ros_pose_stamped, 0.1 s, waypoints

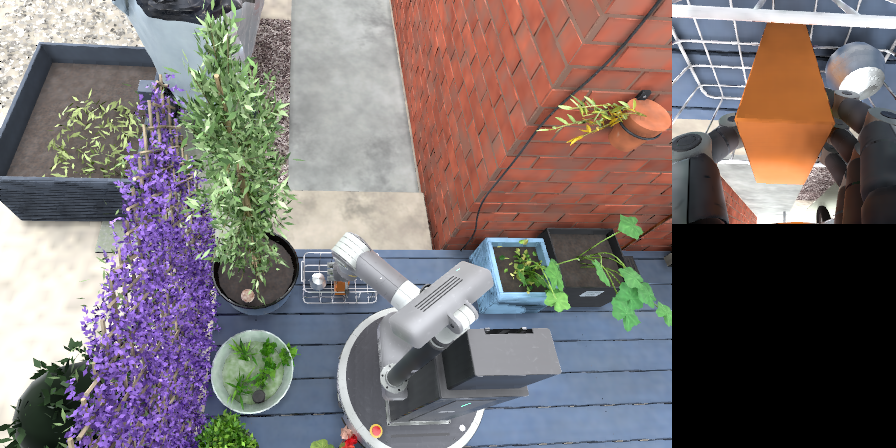R 497 251 155, 34 0 -94, 1 100 0, 52, tips 0 -39 176, 30 36 178, 0 36 178, -30 36 178. Camera -301 478 2032, 49 -10 -87, -4 -100 9
pose: {position: {x: 0.4965, y: 0.2507, z: 0.1546}, orientation: {x: 0.004, y: 0.985, z: 0.000, w: 0.171}}
gripper: {position: 0.0522}
thumb: {thumb_x: 0.0000, thumb_y: -0.0393, thumb_z: 0.1756}
index: {index_x: 0.0303, index_y: 0.0359, index_z: 0.1778}
middle: {middle_x: 0.0000, middle_y: 0.0361, middle_z: 0.1781}
ring: {ring_x: -0.0303, ring_y: 0.0363, ring_z: 0.1779}

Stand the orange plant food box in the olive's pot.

pose: {position: {x: 0.4964, y: 0.2508, z: 0.1754}, orientation: {x: 0.005, y: 0.986, z: 0.001, w: 0.169}}
gripper: {position: 0.0372}
thumb: {thumb_x: 0.0000, thumb_y: -0.0162, thumb_z: 0.1690}
index: {index_x: 0.0303, index_y: 0.0223, index_z: 0.1749}
middle: {middle_x: 0.0000, middle_y: 0.0230, middle_z: 0.1752}
ring: {ring_x: -0.0303, ring_y: 0.0232, ring_z: 0.1751}
